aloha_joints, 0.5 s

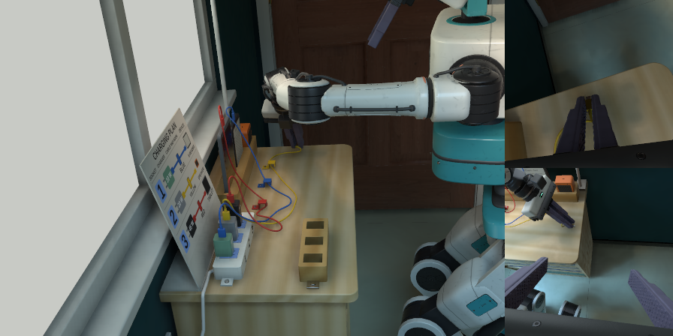R joints 121 81 -68 137 -65 94 -125, 327 -250 278, 46 23 -85, 19 -97 -16, 128. L joints 91 13 -100 76 108 -54 -31, 516 -87 28, 2 -49 -87, -100 -4 0, 10. Torso joints 236. Camera 34 1361 709, 36 -82 -44, -93 -35 -10
[1.586, 0.235, -1.749, 1.335, 1.881, -0.944, -0.536, 0.08, 2.105, 1.415, -1.185, 2.387, -1.127, 1.648, -2.185, 1.00, 0.236]

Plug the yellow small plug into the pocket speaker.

[1.711, 0.278, -1.844, 1.445, 1.739, -0.820, -0.144, 0.00, 2.052, 1.410, -1.125, 2.384, -1.128, 1.660, -2.181, 1.00, 0.235]
